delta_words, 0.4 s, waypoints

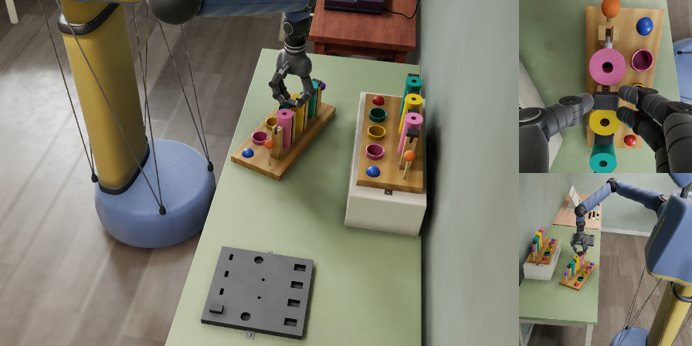R 106 1154 1487, 0 100 0, -85 0 53, 29, tips 0 -26 176, 15 25 178, -15 25 178. Base. Camera 1353, 0 70 71, 100 -1 0

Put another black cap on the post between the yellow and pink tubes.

R right 1 down 25 away 1 cw 1 close 15t500507498i500494499m500494499 B500500500
